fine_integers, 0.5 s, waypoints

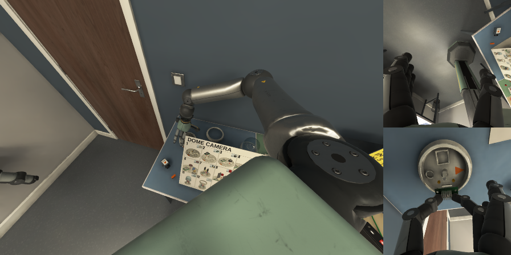R 572 -251 71, 13 8 -99, -58 81 -2, 16, tips 0 -18 144, 23 80 144, 0 16 146, -23 80 144. L 381 300 467, 0 0 -100, 0 -100 0, 126, tips 0 76 145, 23 -74 147, 0 -74 147, -23 -74 147. Base. Camera 120 -39 758, 53 -32 -78, -52 -86 0
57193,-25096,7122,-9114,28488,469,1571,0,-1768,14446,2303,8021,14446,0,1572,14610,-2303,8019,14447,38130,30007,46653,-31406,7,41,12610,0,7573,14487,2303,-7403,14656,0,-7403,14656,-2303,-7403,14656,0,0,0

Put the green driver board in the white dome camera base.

57467,-25028,4322,-9573,29897,-253,148,0,-1216,14238,2303,7983,14464,0,676,14315,-2303,7983,14464,38120,30075,46705,-31405,16,28,12610,0,7573,14487,2303,-7403,14656,0,-7403,14656,-2303,-7403,14656,6,1,2
